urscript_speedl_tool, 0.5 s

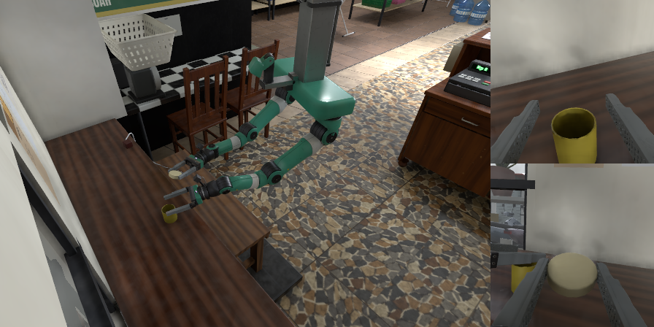R -322 886 970, -61 -10 -79, -79 0 61, 56. L -326 906 803, -94 17 -30, -30 0 95, 80. Base. Camera 990, -1 65 76, 100 1 0

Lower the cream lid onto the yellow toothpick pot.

speedl(in_tool([0.000, 0.000, 0.000, 0.00, 0.00, 0.00]), a=5) # right
rq_move(92) # right
speedl(in_tool([-0.067, 0.000, 0.017, -0.02, 0.00, 0.00]), a=5) # left
rq_move(0) # left
set_base([0.000, 0.000, 0.000])
